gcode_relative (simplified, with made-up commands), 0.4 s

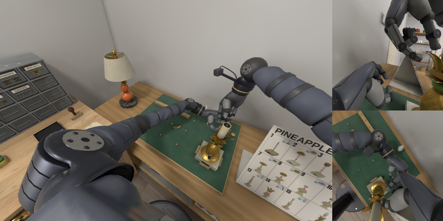R 509 70 225, -67 -20 -72, 64 34 -69, 13, tips 15 27 125, 15 65 125, 7 43 74, -10 40 66, -21 39 59. L 578 48 110, -35 -77 -54, -67 61 -43, 8, tips 18 -30 107, 18 -64 107, 6 -43 75, -10 -40 66, -22 -39 60. Base. Camera 114 51 613, 55 44 -71, 63 -78 0

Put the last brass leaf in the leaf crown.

T1 G91 G1 X18.2 Y6.2 Z25.6 A0.0 B0.0 C0.0 S11.4
T2 G91 G1 X-3.9 Y38.4 Z5.5 A11.9 B4.8 C8.9 S8.1
